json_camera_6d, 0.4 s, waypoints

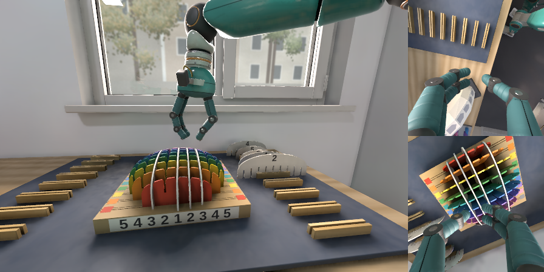R -29 -7 358, -10 97 22, -96 -15 23, 20, tips 0 -19 145, 12 18 147, -12 18 146. L -437 -69 136, -1 97 26, 25 26 -93, 20, tips 0 19 145, 12 -18 147, -12 -18 147. Base. Head 12 12. Camera 219, 0 -98 -21
{"right": {"position": [-0.029, -0.007, 0.358], "rotation": [-0.257, 0.191, -0.947, -0.961, -0.153, 0.230], "gripper": 0.020, "thumb": [0.000, -0.019, 0.145], "index": [0.012, 0.018, 0.147], "middle": [-0.012, 0.018, 0.146]}, "left": {"position": [-0.437, -0.069, 0.136], "rotation": [0.969, -0.056, 0.241, 0.247, 0.256, -0.934], "gripper": 0.020, "thumb": [0.000, 0.019, 0.145], "index": [0.012, -0.018, 0.147], "middle": [-0.012, -0.018, 0.147]}, "base": [0.000, 0.000, 0.000], "head": [0.206, 0.208]}

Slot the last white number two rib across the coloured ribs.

{"right": {"position": [0.060, -0.010, 0.377], "rotation": [-0.659, 0.143, -0.738, -0.748, -0.221, 0.626], "gripper": 0.020, "thumb": [0.000, -0.019, 0.146], "index": [0.012, 0.018, 0.147], "middle": [-0.012, 0.018, 0.146]}, "left": {"position": [-0.437, -0.069, 0.136], "rotation": [0.969, -0.055, 0.242, 0.247, 0.256, -0.934], "gripper": 0.020, "thumb": [0.000, 0.019, 0.145], "index": [0.012, -0.018, 0.147], "middle": [-0.012, -0.018, 0.147]}, "base": [0.000, 0.000, 0.000], "head": [0.206, 0.208]}
